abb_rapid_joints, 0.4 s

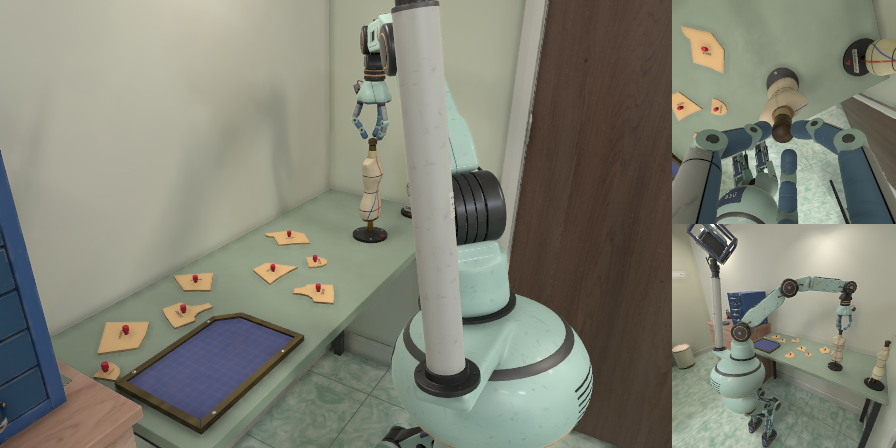R joints 50 38 52 7 83 96, 399 -471 316, 0 -1 -100, -84 -54 1, 27, tips 0 -23 146, 18 6 145, -16 16 146. Torso joints 229. Base. Camera -294 755 631, 51 -77 -39, -83 -56 0
MoveAbsJ [50.4,38.4,51.9,7.1,83.0,96.2], vmax, fine, tool0;
g_MoveTo 26.6;
Set_thumb [0.0,-22.8,146.2];
Set_index [17.9,6.3,144.7];
Set_middle [-15.8,15.6,145.6];
Set_torso [228.6];
Set_base [0.0,0.0,0.0];

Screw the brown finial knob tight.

MoveAbsJ [51.1,30.0,58.0,7.2,85.4,95.7], vmax, fine, tool0;
g_MoveTo 47.0;
Set_thumb [0.0,-32.3,146.2];
Set_index [27.9,15.1,145.8];
Set_middle [-27.2,16.7,146.1];
Set_base [0.1,-0.2,0.0];
